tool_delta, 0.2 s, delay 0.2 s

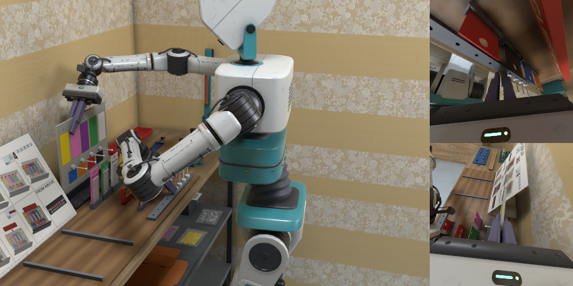R -480 572 1682, -21 71 -67, -96 -1 29, 6. L -146 779 1677, 47 80 37, -61 0 79, 9. Base. Camera 1623, 0 34 94, 100 -1 0

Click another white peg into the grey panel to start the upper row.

R492501509500500500494 L502501502500500500491 B500500500
